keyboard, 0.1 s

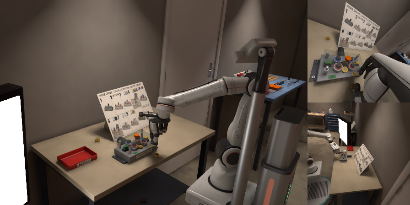R 38 693 1317, -2 100 0, -15 0 99, 19, tips 24 38 154, 24 95 156, 9 62 105, -14 57 93, -30 55 84. Base. Camera 794, 2 34 94, 100 -6 0

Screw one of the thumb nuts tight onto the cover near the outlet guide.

> d6 f9 w1 e6
